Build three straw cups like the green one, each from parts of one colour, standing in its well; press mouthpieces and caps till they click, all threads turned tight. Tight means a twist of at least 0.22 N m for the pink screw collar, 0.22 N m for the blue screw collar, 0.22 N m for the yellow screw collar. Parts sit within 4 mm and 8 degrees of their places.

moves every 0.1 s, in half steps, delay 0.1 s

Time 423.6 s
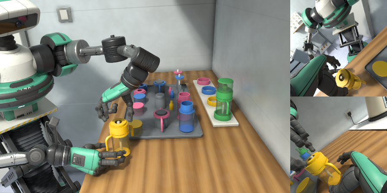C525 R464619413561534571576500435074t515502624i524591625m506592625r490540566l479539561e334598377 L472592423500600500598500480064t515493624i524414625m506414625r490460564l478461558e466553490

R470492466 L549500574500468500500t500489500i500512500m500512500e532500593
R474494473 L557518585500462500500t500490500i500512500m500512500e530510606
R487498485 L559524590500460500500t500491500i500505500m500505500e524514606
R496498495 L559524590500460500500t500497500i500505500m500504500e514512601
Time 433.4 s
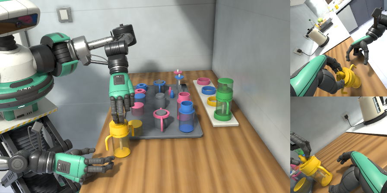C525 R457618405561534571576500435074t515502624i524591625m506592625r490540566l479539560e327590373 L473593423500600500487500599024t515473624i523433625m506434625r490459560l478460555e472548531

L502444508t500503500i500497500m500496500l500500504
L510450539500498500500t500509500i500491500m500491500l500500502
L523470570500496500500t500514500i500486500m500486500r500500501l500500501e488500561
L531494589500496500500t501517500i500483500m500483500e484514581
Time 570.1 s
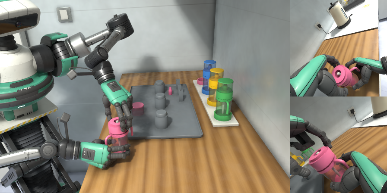C525 R471621422561534571576500435050t515512624i524577625m507577625r490543556l478542551e341605382 L471599424500600500426500567069t515495624i523411625m506411625r490460566l478461560e470537525

L499500498503396501500e479476404
Rt502537491m499484496 L497502499503396501500
L498502501503396501500e467482405
L498502501503398501500
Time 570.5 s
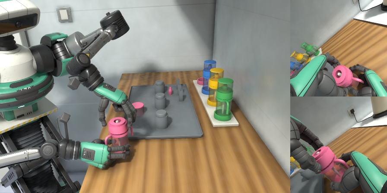C525 R471621422561534571576500435051t515512624i524577625m506578625r490543556l478542551e341605382 L471599423500600499400500498069t515495624i523411625m506411625r490460566l478461560e466532507

L498500501503398501500e469508418
L498502501503398501500e469514424
L500502500503398501500e458500429
L497500499501398502500
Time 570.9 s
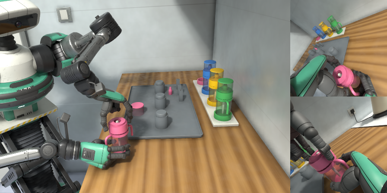C525 R471621422561534571576500435051t515512624i524577625m506577625r490543556l478542551e341605382 L471599423500600500429500430069t515495624i523411625m506411625r490460566l478461560e459533490

L497498499500406500500t500497500i500502500m500501500
L502500499501422502500t500485500i500508501m500507500r500500498l501500498e490530468
L504500501501444502500t500495500i500504500m500504500r501500500l501500500
L503500501500472500500t500501500i500508500m500508500r500500501
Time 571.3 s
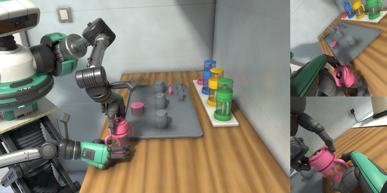C525 R471621422561534571576500435051t515512624i524577625m506578625r490543556l478542551e341605382 L471599423500600500486500401059t514489624i524416626m506415625r490460565l479461559e454537479

L501500502i500499500r500500501
Lm500505500
Lt501499500i500501500m500501500
Lt501483499i500509499m500506498r500500499l500500499
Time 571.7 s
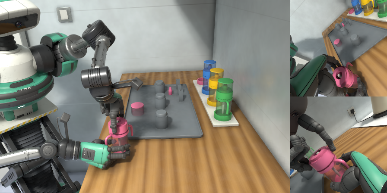C525 R471621422561534571576500435051t515512624i524577625m506578625r490543556l478542551e341605382 L471599423500600500493500400060t514493624i524416626m506420625r490460566l479461560e454538478

Lt502467495i499517498m500514496r500500497l500500497
Lt504456489i498521496m500520494l501500497
L500502500500508500500r500500497
L500506500500532500500t504456487i498523495m499523493r500500497l501499497
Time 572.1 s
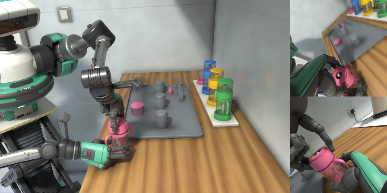C525 R471621422561534571576500435051t515512624i524577625m506578625r490543556l478542551e341605382 L471599423500600500492500400054t515489624i524420625m506421625r490460563l479461557e454538478

L502508499500558500500r500500497e502476520
L500508500500582500500i498523496r500500497l500500498e507468529
L499508498499598498500t503457488r500500497l500500498e514466542
L499508498499604498500e517466553
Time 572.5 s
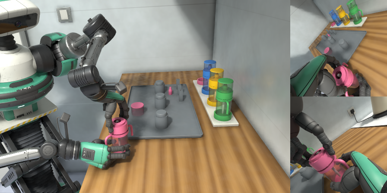C525 R471621422561534571576500435051t515512624i524577625m506578625r490543556l478542551e341605383 L471599423500600500448500415053t515489624i524419625m505421625r490460560l479461554e455534482

L497508499500604500500e520470561
Rt501538490m500483495 L497508497500604500500r500499498l500499498e522476569
L495506497500604500500e527486576
L496506499500604500500
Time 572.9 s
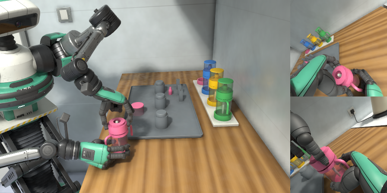C525 R471621422561534571576500435050t515512624i524577625m506578625r490543556l478542551e341605382 L471599423500600500403500474053t514488624i524419625m505421625r491460557l479460552e459527495

Ri499481496 L496506499500604500500r499499499l500499499e531508589
L494506500500604500500
Ri498482496 L494506502500604500500e525526591
Rt502538490m499483496 L496506501501604502500r500498499
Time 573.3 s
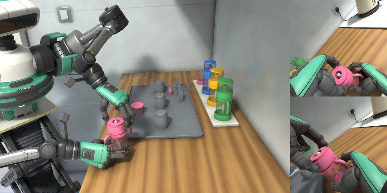C525 R470621422561534571576500435050t514512624i525577625m506577625r490543556l478542551e341605382 L471599423501600500412500547053t514488624i524419625m505421625r490459556l478459551e465528513

L497506503499600503500e518538574
L497506503498594501500
L497506503500588500500
L497506503501586502500
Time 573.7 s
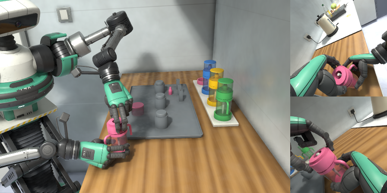C525 R470620422561534571576500435050t513511624i524576625m506577625r490543556l478542551e340605382 L471600423501600500464500593053t514488624i524419625m505421625r490457556l478459551e469535528

L499506503501586502500
Rt504539490 L499506504501588502500
L499506504501594502500
L499506504501598502500
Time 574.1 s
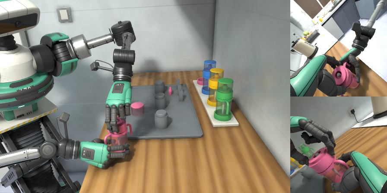C525 R470620422561534572576500435050t513511624i524576625m506577625r490543556l478542551e341605383 L471600423501600500527500596053t513488624i524420625m505421625r490457556l478459551e472545530

L499506503501602502500e506530429
L499508503502604499500
L499508503502604499500
L501508502503604501500e482516399
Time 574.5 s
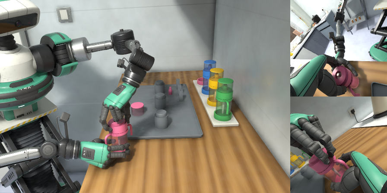C525 R471621422561534572576500435050t514511624i524577625m506577625r490543556l478542551e341605383 L471600424501600499585499553053t513489624i524420625m505421625r490457556l478459551e473552516

Rt505539490 L501508502503604501500e472506393
L501508502502596499500e469504403
L501508502502580499500m501522494e468504422
L499508504503556501500e477504449
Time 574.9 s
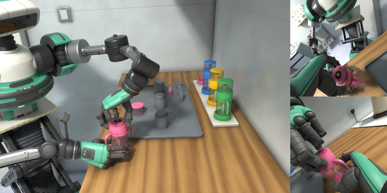C525 R471621422561534571576500435050t516511624i524576625m506577625r490543556l478542551e341605383 L471600423500600499599499484053t515489624i524420625m505421625r490457556l478459551e468554495

L501508504503528501500
Rt502538490i499484497m500486497 Lt498457488i498522496m501519494
Rt501537491m500487497 L501508504
Rt501536491i499485497 L501508504502504499500t496457488
Rt500521497i499492499m500493499 L501506504502498499500
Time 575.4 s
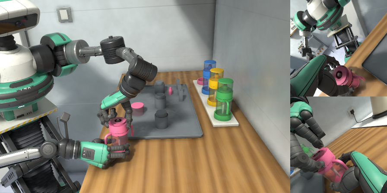C525 R471621422562534571575499434050t517511625i524576625m506576625r490543556l478542551e341606383 L471599423500600499595500468053t519489624i523420625m505423625r490457556l478459551e465554488

Rt500502500i499499500m500499500 L501502504502488499500t495456487m501520494
Rt500499500i500501500m500501500 L501500504502484499500t496474496i500513499m501511498
Rt500499500i500502500m500502500 Lt502498500i500501500m500502500
Ri500502500 L501500502500498500500t505501500i499500500m499501500
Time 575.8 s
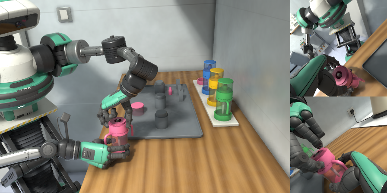C525 R471621422562534571576500435054t517508625i524577625m506577625r490543556l478542551e341606383 L471599424500600500597500476054t515489624i523419626m506421625r490457556l478459551e466554490

Rt500499500i500503500m500502500 Lt504501500i499499500m499500500
Rt499498499i500506500m500506500r500500503l500499501 Lt502500500i499499500
Rt498500499r500499504l501498505 Lt501501500i500498500m500499500
Rt498500500i500505500m500506501r500498507l500498504 Lt499504500i500494500m501494500r500501502l500502502
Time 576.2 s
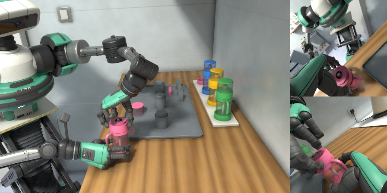C525 R471621422561534571576500435059t517506624i524581625m506580625r490543557l478542551e341605382 L471599424500600500597500477058t519493624i523418626m505421625r490457556l478459551e467554491

Rl501498504 Lt497502500i501495500m502493500r500502506l500502505
Rr500500503l501499504 Lt497499500i501498500m501496500r500501504l500501504
Rt500501500r500500502l501500504 Li501502500r500503504l501500502
Rr500500502 Lt499497500r500501505l501500504
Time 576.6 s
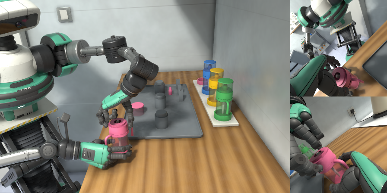C525 R471621422561534571576500435065t515506624i524585625m506586626r490541563l479539556e341605382 L471599424500600500597500476066t517495624i523413626m506414625r490459560l478461555e467554491

Rl500500502 Lt499498500
R494500494t500496500i499505500m500505499r500499501l500500502 Lt499501500i500498500m500498500r500499503l500500504
R481498479t500495500i499506500r500499501 Lr500500502
R471494467m500504500 L498486501
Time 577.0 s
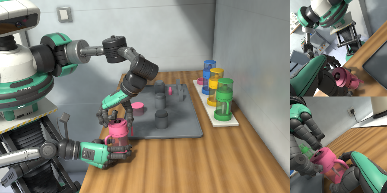C525 R470621421561534571576500435066t515506624i524587625m506587625r490541566l479539560e340605382 L471599424500600500597500476063t516493624i524414626m506414625r490460565l479461559e467554491

R467492462i500502500 L498456501
R466490460 L508444518500496500500t500495500i500504500m500505500
R466490460l500500499 L524466553500488500500t500489500i500510500m500511500e521482558
R467492464 L538494584500480500500t500488500i500511500m500512500e534492592
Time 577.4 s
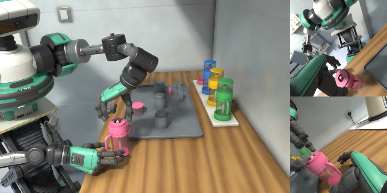C525 R464619413561534571576500435074t515502624i523591625m506591625r490540566l479539560e333599378 L472592425500600500597500477064t515493624i524414626m506414625r490460566l478461560e467551492

R471492467 L546506597500478500500t500489500i500511500m500512500e530504606
R477496474 L544514597501478502500t500490500i500512500m500511500e522512602
R489496485 L543514593501478502500t500491500i500506500m500505500e512506597
L543514593500478500500t500497500i500505500m500504500
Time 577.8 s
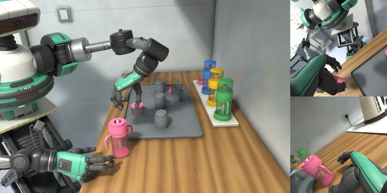C525 R457618406561534571576500435074t515502624i523591625m506591625r490540566l479539560e327592374 L481593444500600500600500493035t515479625i524428626m506429626r490460566l478461560e473551514

L543514595500478500500m500501500
L544516597503478501500t500492498i499507498m500506498r500500499l500500499
L543514595503478501500t500499500i500501500m500501500r500499500l501500500
L543512593500478500500t500494499i500503499m500503499r500500499
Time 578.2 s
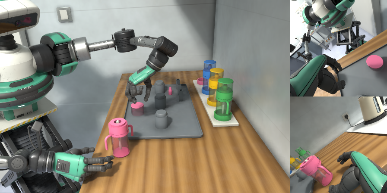C525 R457618406561534571576500435074t515502624i523591625m506591625r490540566l479539560e326591373 L490596465500600500600500509024t515473624i524434625m506434625r490460566l478461560e473554533

L543514595500478500500t500502501i500498501m500498501r500500501e481508571
L543514595502478499500e479504564
L543514595502478499500
L543514595500478500500
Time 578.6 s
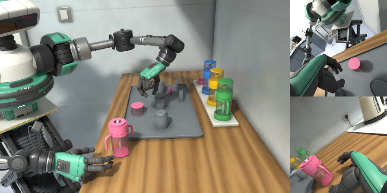C525 R457618406561534571576500435074t515502624i523591625m506591625r490540566l479539560e326592373 L499599485500600500597500526022t515472624i523435626m506434625r490460566l479461560e469556548

L543514595500478500500
L543514593502478499500
L543514593502478499500
L543514595502478499500
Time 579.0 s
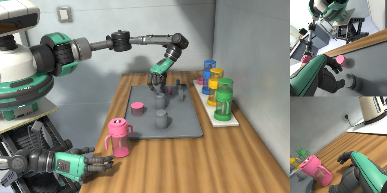C525 R457618406561534571576500435074t515502624i523591625m506591625r490540566l479539560e326591373 L508603506500600500591500542023t515472625i523434626m506434625r490460567l479461560e465559558

L542514596500478500500
L541516594500478500500
L543514593502480499500
L540518584502482499500
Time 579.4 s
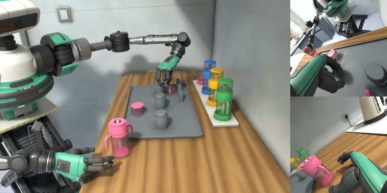C525 R457618406561534571576500435074t515502624i523591625m506591625r490540566l479539560e326592373 L518606526499600499583501556023t515472625i523434626m506434625r490460567l479461560e463561562

L529528562502486499500
L516528537501490497500
L507516517
hold
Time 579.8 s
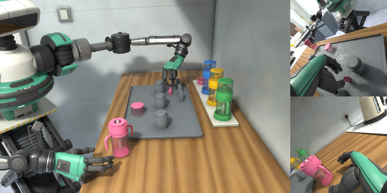C525 R457618406561534571576500435074t515502624i523591625m506591625r490540566l479539560e326592373 L524611540500600500576500565023t515472625i523434626m506434625r490460567l479461560e464562560

hold
hold
hold
L501516497
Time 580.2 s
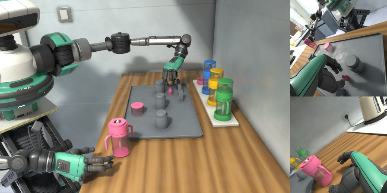C525 R457618406561534571576500435074t515502624i523591625m506591625r490540566l479539560e326592373 L524612541500600500576500565023t515472625i523434626m506434625r490460567l479461560e464562560

L503532497
L503538497e508502491
L502536499
L500520500
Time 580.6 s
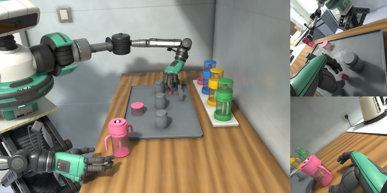C525 R457618406561534571576500435074t515502624i523591625m506591625r490540566l479539560e326592373 L525617540500600500576500566023t515472625i523434626m506434625r490460567l479461560e465563559

hold
L498500501
Lt500496500i500504500m500503500
Lt500494500i500506500m500505500
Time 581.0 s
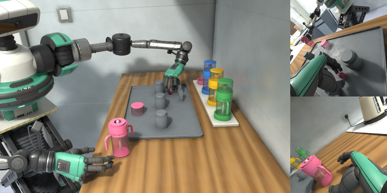C525 R457618406561534571576500435074t515502624i523591625m506591625r490540566l479539560e326592373 L525620541500600500576500566023t515472625i523434626m506434625r490460567l479461560e465563559

Lt500494500i500506500m500505500
Lt500495500i500507500m500505500
L500498500t500500499i500501500m500505500
Lt500500499i500501499m500505500
